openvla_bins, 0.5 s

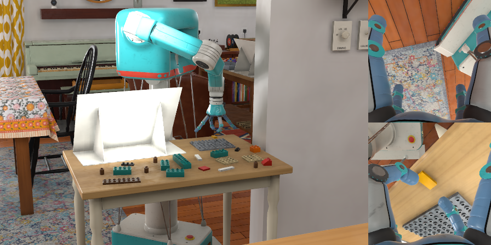R 143 39 2306, 0 98 22, 35 21 -91, 40, tips 0 -27 111, 93 0 111, 0 27 111, -95 0 110. L -95 209 2860, 5 98 17, 80 6 -59, 126, tips 0 73 123, 73 0 123, 0 -73 123, -73 0 123. Base. Camera 1339, 0 -97 -23

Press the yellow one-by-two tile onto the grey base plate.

126 132 129 128 128 128 81 128 128 128 128 128 128 128 128 128 128 128 128 128 128 128 128 128 128 255 128 128 128 128 128 128 128 128 128 128 128 128 128 128 128
